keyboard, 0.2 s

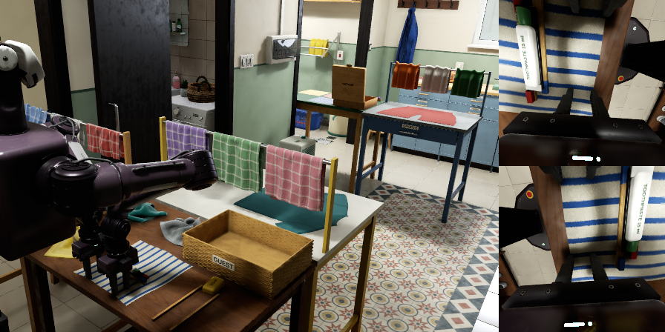R -365 824 1140, 0 100 0, 61 0 79, 31. L -470 823 1223, 0 100 0, -60 0 -80, 32. Base. Camera 839, 1 34 94, 100 -3 0

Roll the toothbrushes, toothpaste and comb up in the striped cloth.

R> f2 L> f1
